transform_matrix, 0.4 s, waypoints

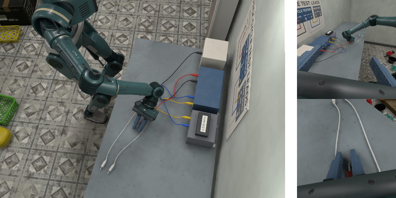R 475 -474 836, -27 -71 -65, -93 36 0, 19. L 372 218 1183, 26 -94 -22, -96 -22 -20, 110. Base. Camera 659 -950 2043, -12 47 -88, 97 23 -1
right matrix: -0.240 -0.931 -0.274 0.475 -0.606 0.364 -0.707 -0.474 0.759 -0.003 -0.652 0.836; gripper: 0.019
left matrix: -0.136 -0.956 0.260 0.372 -0.258 -0.220 -0.941 0.218 0.956 -0.195 -0.217 1.183; gripper: 0.110
base: 0.000 0.000 0.000

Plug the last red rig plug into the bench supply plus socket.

right matrix: -0.239 -0.932 -0.272 0.493 -0.606 0.362 -0.708 -0.427 0.759 -0.004 -0.652 0.834
